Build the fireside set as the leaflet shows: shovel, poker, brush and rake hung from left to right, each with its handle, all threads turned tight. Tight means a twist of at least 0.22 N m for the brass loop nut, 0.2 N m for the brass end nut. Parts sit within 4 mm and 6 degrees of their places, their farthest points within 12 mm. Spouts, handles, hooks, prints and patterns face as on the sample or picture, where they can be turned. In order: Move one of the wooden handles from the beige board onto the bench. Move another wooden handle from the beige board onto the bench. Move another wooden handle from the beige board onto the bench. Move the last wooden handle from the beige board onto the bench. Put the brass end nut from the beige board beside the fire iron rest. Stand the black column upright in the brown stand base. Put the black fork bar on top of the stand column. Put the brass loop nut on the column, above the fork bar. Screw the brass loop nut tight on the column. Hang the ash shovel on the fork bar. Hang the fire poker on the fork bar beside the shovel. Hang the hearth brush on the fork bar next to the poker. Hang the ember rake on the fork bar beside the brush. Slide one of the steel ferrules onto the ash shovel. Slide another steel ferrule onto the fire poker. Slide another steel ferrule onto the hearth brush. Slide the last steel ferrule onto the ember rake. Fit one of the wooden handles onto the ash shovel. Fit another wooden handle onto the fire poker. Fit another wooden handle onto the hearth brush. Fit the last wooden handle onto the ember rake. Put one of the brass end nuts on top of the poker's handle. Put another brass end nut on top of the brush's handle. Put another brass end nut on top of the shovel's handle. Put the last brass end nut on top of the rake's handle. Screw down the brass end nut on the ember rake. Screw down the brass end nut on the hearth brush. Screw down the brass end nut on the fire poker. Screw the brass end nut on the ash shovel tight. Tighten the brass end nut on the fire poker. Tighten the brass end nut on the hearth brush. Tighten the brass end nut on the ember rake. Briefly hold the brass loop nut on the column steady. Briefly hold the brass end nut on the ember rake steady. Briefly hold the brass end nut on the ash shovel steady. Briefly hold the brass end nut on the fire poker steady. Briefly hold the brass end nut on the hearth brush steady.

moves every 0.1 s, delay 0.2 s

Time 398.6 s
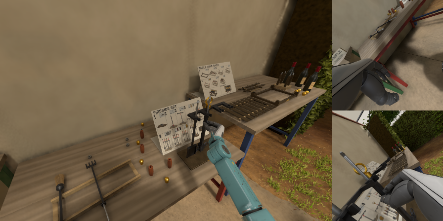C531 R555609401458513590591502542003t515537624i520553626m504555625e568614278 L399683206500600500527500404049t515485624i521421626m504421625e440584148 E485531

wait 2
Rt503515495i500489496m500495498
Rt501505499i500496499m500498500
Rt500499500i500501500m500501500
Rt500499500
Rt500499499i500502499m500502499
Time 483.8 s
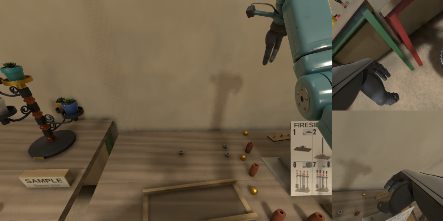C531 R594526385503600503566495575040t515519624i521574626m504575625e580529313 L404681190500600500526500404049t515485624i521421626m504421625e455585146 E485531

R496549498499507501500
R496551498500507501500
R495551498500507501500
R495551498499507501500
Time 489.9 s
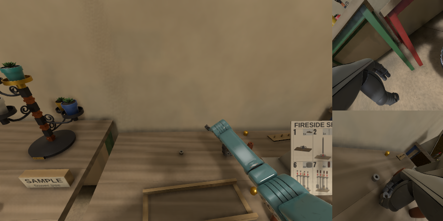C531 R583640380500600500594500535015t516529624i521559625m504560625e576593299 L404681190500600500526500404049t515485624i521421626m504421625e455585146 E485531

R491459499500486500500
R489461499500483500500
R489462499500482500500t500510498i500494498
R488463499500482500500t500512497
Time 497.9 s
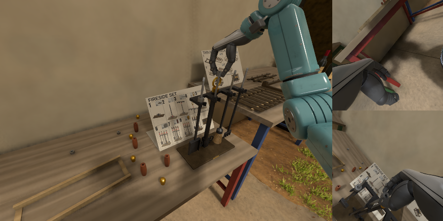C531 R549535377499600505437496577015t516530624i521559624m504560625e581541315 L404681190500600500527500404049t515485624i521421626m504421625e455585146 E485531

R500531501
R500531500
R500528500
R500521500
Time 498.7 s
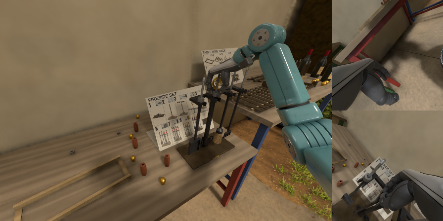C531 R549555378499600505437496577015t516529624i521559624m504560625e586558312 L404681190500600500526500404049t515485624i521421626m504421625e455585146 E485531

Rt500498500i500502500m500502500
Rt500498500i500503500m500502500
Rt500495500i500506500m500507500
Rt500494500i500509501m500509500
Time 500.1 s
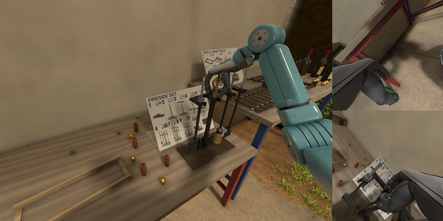C531 R549554378499600505437496577036t515521624i521572625m504572625e585557313 L404681190500600500527500404049t515485624i521421626m504421625e455585146 E485531

R499447499
R499446498t500498500i500502500m500502500
R500447499
R500451499
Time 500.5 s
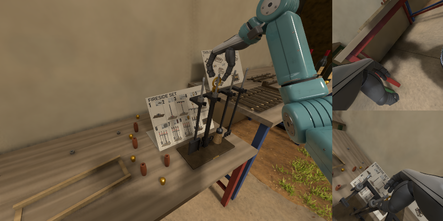C531 R548535377499600505437496577036t515521624i521572625m504572625e580541315 L404681190500600500527500404049t515485624i521421626m504421625e455585146 E485531

R500462500
R500475500
R501488500
R500496500
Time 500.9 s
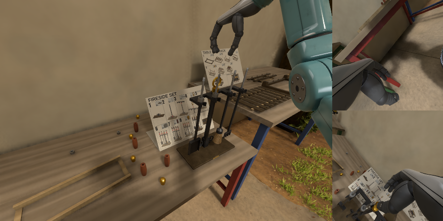C531 R548515377499600504437496577040t515519624i521574625m504574625e573521312 L404681190500600500527500404049t515485624i521421626m504421625e455585146 E485531

R500500501
hold
R500500500
B501500501
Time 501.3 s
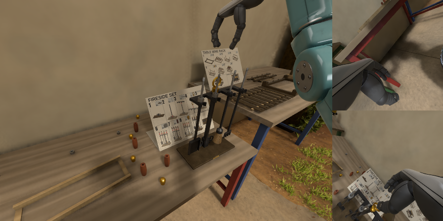C531 R548512377499600505437496577040t515519624i521574625m504574625e572516311 L404681190500600500527500404049t515485624i521421626m504421625e455585146 E485531

B505498508
B512494520
B521489534
B529485547
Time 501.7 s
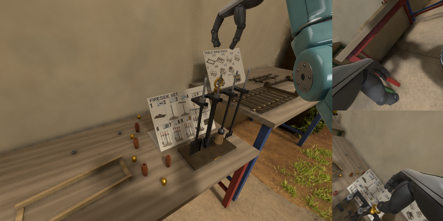C531 R549511377499600505437495577040t515519624i521574625m504574625e572516310 L404681190500600500527500404049t515485624i521421626m504421625e454585146 E485531

B536483558
B541481566
B544479571
B545479573
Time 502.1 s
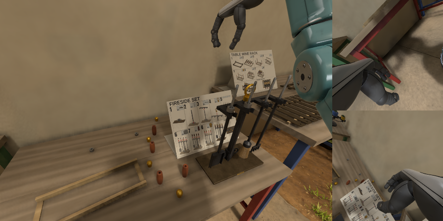C531 R548511377499600505437496577040t515519624i521574625m504574625e574516307 L404681190500600500527500404049t515485624i521421626m504421625e453585145 E485531

B544480572
B542481567
B537482560
B531485550
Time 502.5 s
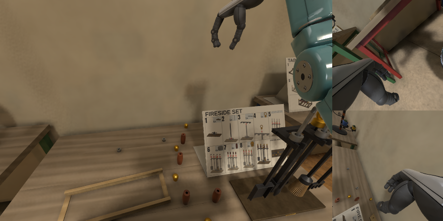C531 R548512377499600505437496577040t515519624i521574625m504574625e574516306 L404681190500600500527500404049t515485624i521421626m504421625e453585145 E485531

B523489538
B515493525
B506497511
hold
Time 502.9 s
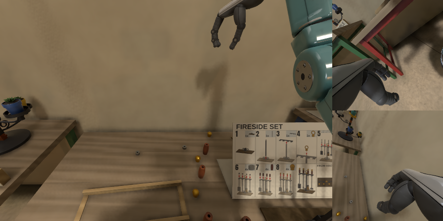C531 R548512377499600505437496577040t515519624i521574625m504574625e573516309 L404681190500600500527500404049t515485624i521421626m504421625e455584145 E485531

hold
hold
hold
hold
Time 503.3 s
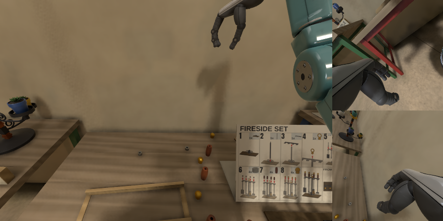C531 R548511377499600505437496577040t515519624i521574625m504574625e572516311 L404681190500600500527500404049t515485624i521421626m504421625e455585146 E485531

hold
R498510504499504500500
R495521510497509499500
R492533515495513499500
R490539517494516499500
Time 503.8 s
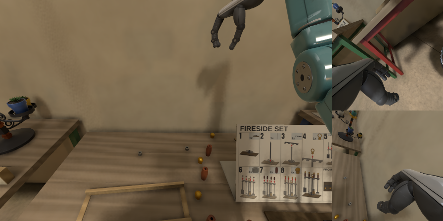C531 R548513378499600504438496579040t515519624i521574625m504574625e572518311 L404681190500600500526500404049t515485624i521421626m504421625e455585146 E485531

R490544519494518499500
R490545519495518499500
R490547518495518498500
R491549517496518498500
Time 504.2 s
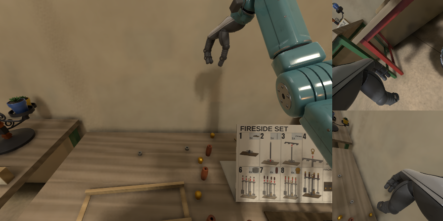C531 R545529384501600496458504590040t515519624i521574625m504574625e569527315 L404681190500600500526500404049t515485624i521421626m504421625e455585146 E485531

R492551515497518498500
R493553514497518498500
R493553512498517498500
R493554509499517498500
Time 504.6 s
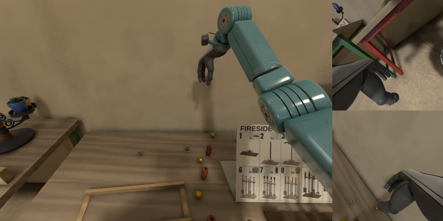C531 R541549391502599489483511598040t515519624i521574625m504574625e566539317 L404681190500600500526500404049t515485624i521421626m504421625e455585146 E485531

R493554507500516498500
R494554506501515498500
R493554504502515498500
R493554501502515499500e498529495
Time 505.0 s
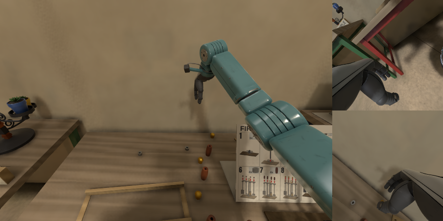C531 R538572395501599487508513599040t515519624i521574625m504574625e563551317 L404681190500600500527500404049t515485624i521421626m504421625e455585146 E485531

R493554499503514499500
R494554497504513499500
R492555494504512499500
R492554492504511500500
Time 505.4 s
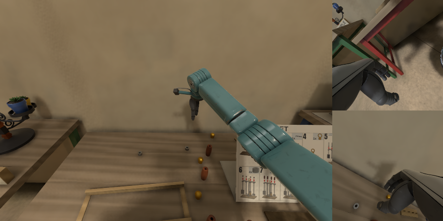C531 R535595396501599490530510595040t515519624i521574625m504574625e561564316 L404681190500600500526500404049t515485624i521421626m504421625e455585146 E485531

R492551491505510500500
R493547491505510500500
R494537492504508500500
R496525494502505500500
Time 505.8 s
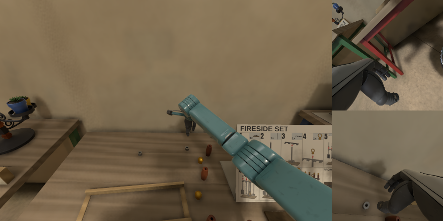C531 R532618393500600496545504589040t515519624i521574625m504574625e559577311 L404681190500600500527500404049t515485624i521421626m504421625e455584146 E485531

R499513497501502500500
hold
hold
hold
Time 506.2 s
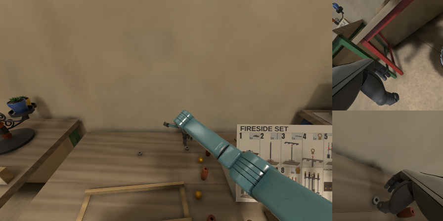C531 R530630391500600500553500585040t515519624i521574625m504574625e557583308 L404681190500600500527500404049t515485624i521421626m504421625e455584146 E485531

hold
hold
hold
R501500500
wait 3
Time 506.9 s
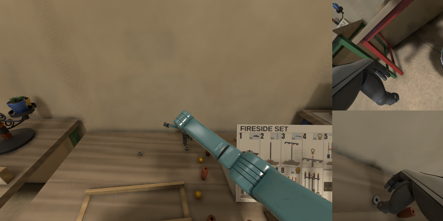C531 R530630391500600500552500585040t515519624i521574625m504574625e558583308 L404681190500600500527500404049t515485624i521421626m504421625e455585146 E485531

R500509500
R500518500
R499523500
R499522500501501500500
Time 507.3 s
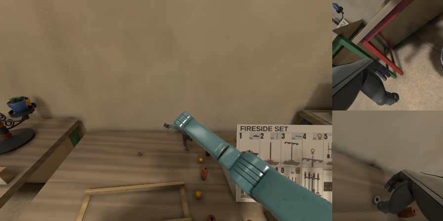C531 R530632391500600500552500585040t515519624i521574625m504574625e557583308 L404681190500600500527500404049t515485624i521421626m504421625e455585146 E485531

R500519500
R500516500
R500509500
R500503500
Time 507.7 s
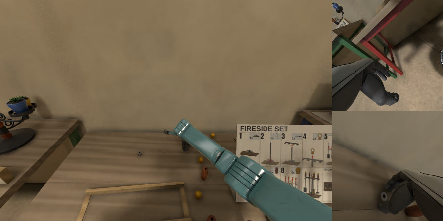C531 R530641391500600500553500585040t515519624i521574625m504574625e555585307 L404681190500600500527500404049t515485624i521421626m504421625e455585146 E485531

hold
Rt500506500i500495500m500495500
hold
Ri500495500m500495500
Rt500505500i500495500m500495500
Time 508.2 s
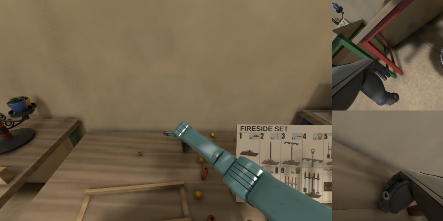C531 R530643391500600500553500585035t515522625i521572625m504572625e554585307 L404681190500600500527500404049t515485624i521421626m504421625e455585146 E485531

Rt500505500i500495500m500495500
Rt500505500i500495500m500495500
Rt500505500i500495500m500495500
Rt500505500i500495500m500495500
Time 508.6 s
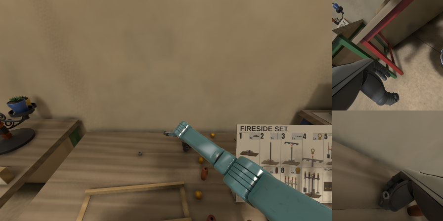C531 R530643391500600500553500585023t515527625i521565625m504565625e554585307 L404681190500600500527500404049t515485624i521421626m504421625e455585146 E485531

Rt500505500i500495500m500495500
Rt500502500i500499500m500499500
Rt500507498i500497499m500499499
Rt500512496i499494497m500497498
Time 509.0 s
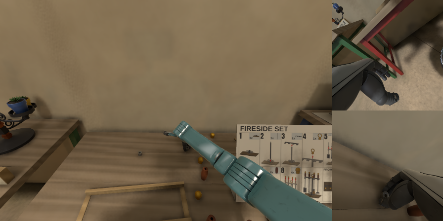C531 R530642391500600500553500585016t516529625i521561626m504561626e554585307 L404681190500600500527500404049t515485624i521421626m504421625e455585146 E485531

Rt501515495i499492497m500496498
hold
Ri500491497m501495498
hold
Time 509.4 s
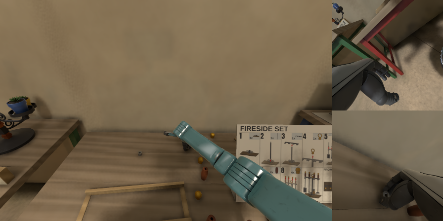C531 R530643391500600500553500585014t516532624i521561625m503561625e554585307 L404681190500600500527500404049t515485624i521421626m504421625e455585146 E485531

hold
R500490500
R500477500500499500500e511495504
R500463500500497500500
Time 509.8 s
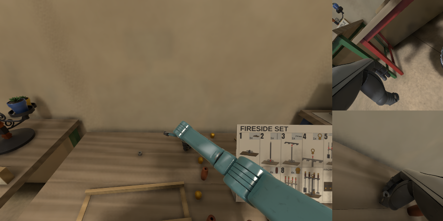C531 R530642391500600500553500585014t516532624i522561625m504561625e554585306 L404681190500600500527500404049t515485624i521421626m504421625e455584146 E485531

R498454499500494500500
R497449499500491500500
R497447499500489500500
R498446499500488500500
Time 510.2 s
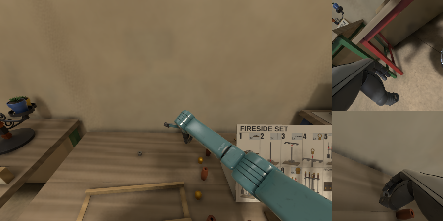C531 R530626391500600501548499588014t516532624i522561625m504561625e560583308 L404681190500600500527500404049t515485624i521421626m504421625e455585146 E485531

R497447498500487500500
R497447498500487500500
R497447498499488500500e507475509
R497447499499488499500
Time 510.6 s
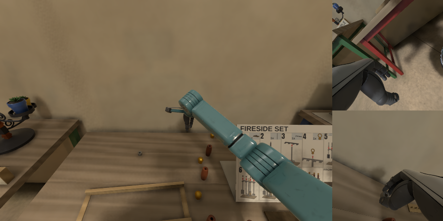C531 R528603390500600501531499595014t516532624i522561625m504561625e565577311 L404681190500600500527500404049t515485624i521421626m504421625e455585146 E485531

R497447499500488499500
R497447498500488500500
R497447498500488500500
R497447499500488500500
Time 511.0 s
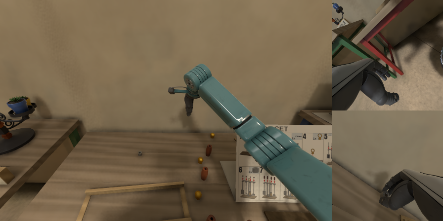C531 R527581389501600501514499599014t516532624i522561625m504561625e567566315 L404681190500600500527500404049t515485624i521421626m504421625e455585146 E485531

R497447499500488500500
R497446498500487500500
R496447498501487500500
R496447498501488500500
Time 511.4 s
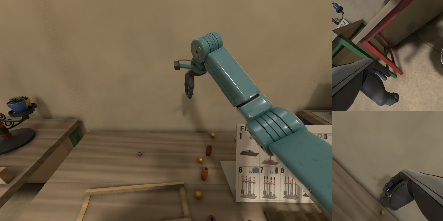C531 R526558389501600501496499600014t516532624i522561625m504561625e565553317 L404681190500600500527500404049t515485624i521421626m504421625e455585146 E485531

R497447499500488500500
R497449499500488500500
R498453498501489500500
R498464498501492500500
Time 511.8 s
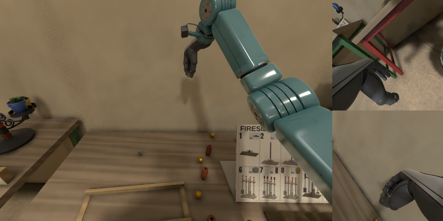C531 R525535388500600502477499597014t516532624i522561625m504561625e560536317 L404681190500600500527500404049t515485624i521421626m504421625e455585146 E485531

R499475500501495500500
R499488501
R500496500
hold
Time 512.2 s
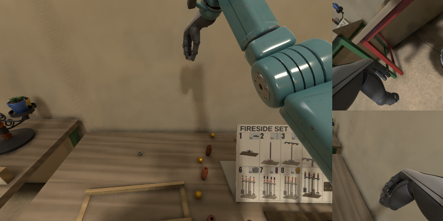C531 R524522388500600503467498594014t516532624i522561625m504561625e554519312 L404681190500600500527500404049t515485624i521421626m504421625e455585146 E485531

hold
hold
hold
B497500496
B488498487
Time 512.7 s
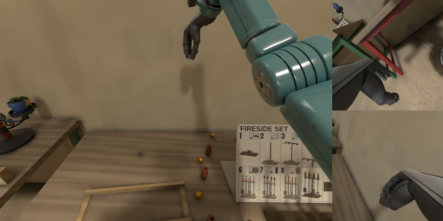C531 R524521388500600503467497594014t516532624i522561625m504561625e554518312 L404681190500600500527500404049t515485624i521421626m504421625e455585146 E485531

B476496473
R502498498500499500500t502513496m500494497 B464494459
B454493446
R500499499500500500500 B447492437
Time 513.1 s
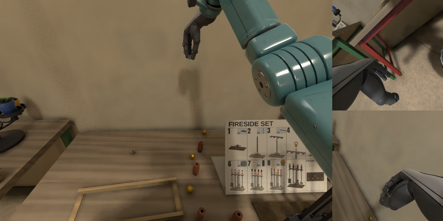C531 R524522388500600503467498594014t516532624i522561625m504561625e551518314 L404681190500600500526500404049t515485624i521421626m504421625e455584146 E485531

B441491431
B438491428
B438491428
B440492431
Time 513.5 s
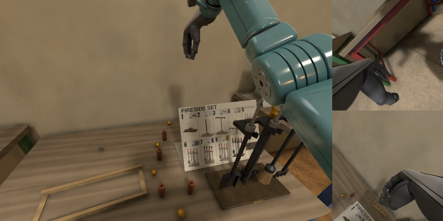C531 R524522388500600502467498594014t517532624i522561625m504560625e548517316 L404681190500600500526500404049t515485624i521421626m504421625e455584147 E485531

B445493436
B453493444
B462494455
Rt500513496m501495498 B473495468
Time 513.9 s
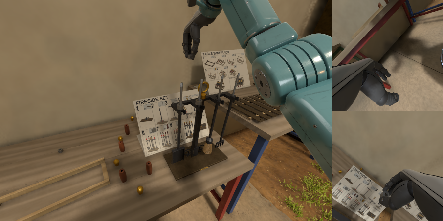C531 R524521388500600503466498594014t517532624i522561625m504560625e549517315 L403681190500600500527500404049t515485624i521421626m504421625e455585147 E485531

B485497483
hold
hold
hold
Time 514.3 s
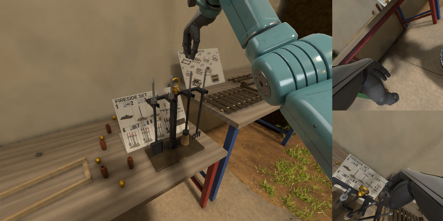C531 R524521388500600503466497594014t517531624i522561625m504561625e553517312 L403681190500600500527500404049t515485624i521421626m504421625e455585146 E485531

hold
hold
hold
R504505496
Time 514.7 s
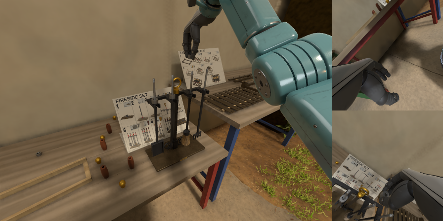C531 R524521388501600503466498594014t517531624i522561625m505561625e553517312 L404681190500600500527500404049t515485624i521421626m504421625e455585146 E485531

R507510492500501500500
R507517494
R502518497
R500511499
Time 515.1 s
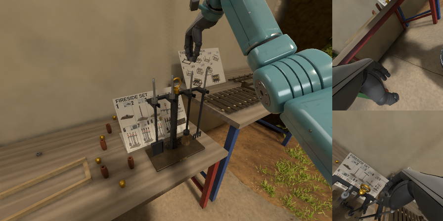C531 R526524386501600503467497594014t517531624i522561625m505561625e557523314 L404681190500600500527500404049t515485624i521421626m504421625e455585146 E485531

R500504500
hold
hold
hold
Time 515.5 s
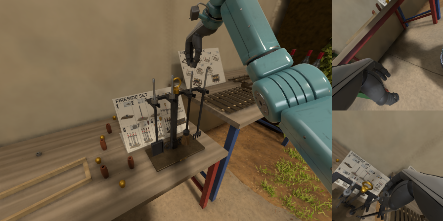C531 R526528385501600503467498594014t517531624i522561625m505561625e560529316 L404681190500600500526500404049t515485624i521421626m504421625e455585146 E485531

R500499500
R500502501499500500500
R500508502
R500511502499500500500
R501510501499500500500
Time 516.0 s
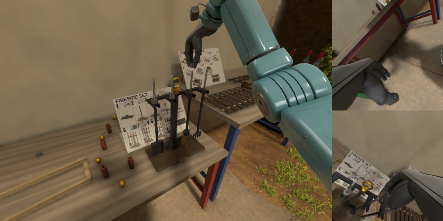C531 R526529386501600502467499595014t517531624i522561625m505561625e560529316 L404681190500600500527500404049t515485624i521421626m504421625e455585146 E485531

R500508500
R500507500
R500505500t499513496
hold
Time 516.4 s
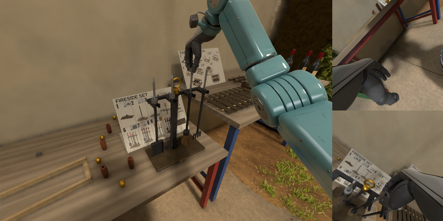C531 R526533386501600501467500595014t517531624i522561625m505561625e560532316 L404681190500600500527500404049t515485624i521421626m504421625e455585146 E485531

hold
hold
hold
hold
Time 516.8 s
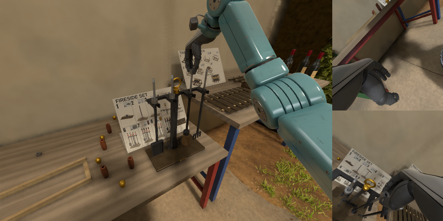C531 R526534386501600501467499595014t516531624i522560625m505561625e561534317 L404681190500600500527500404049t515485624i521421626m504421625e455585146 E485531

R499500501
hold
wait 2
R500510500
R500520500
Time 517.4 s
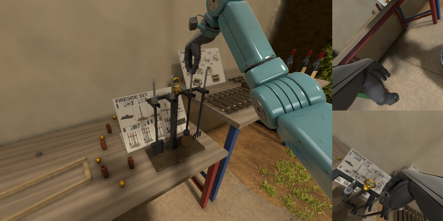C531 R526534386501600501467499594014t515531624i522560625m505561625e561533317 L404681190500600500527500404049t515485624i521421626m504421625e455585146 E485531

R500528501
R501530501
R500531500
R500528500
